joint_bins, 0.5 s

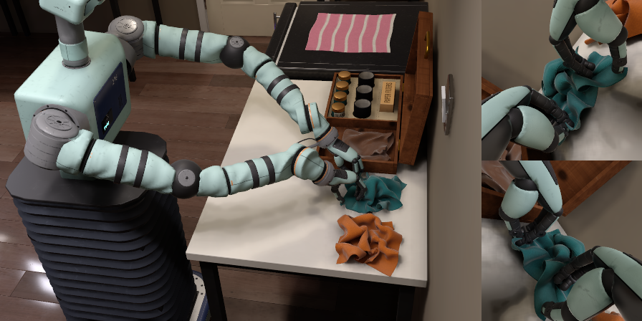R joints 71 6 -35 36 40 -48 31, 706 4 21, 16 5 -99, 93 33 17, 26, tips 12 20 104, 17 59 105, 4 59 105. L joints 83 30 -92 53 66 -32 60, 701 95 11, 14 -5 -99, -95 26 -15, 0, tips 12 -45 99, 19 -47 105, 3 -45 104. Torso joints 242. Base. Camera 773 -1150 1087, -23 75 -62, 97 21 -10

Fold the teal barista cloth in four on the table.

115 134 128 151 123 118 137 84 128 128 128 128 128 128 128 128 128 128 128 128 128 128 128 128 0 128 128 128 128 128 128 128 128 128 128 128 128 128
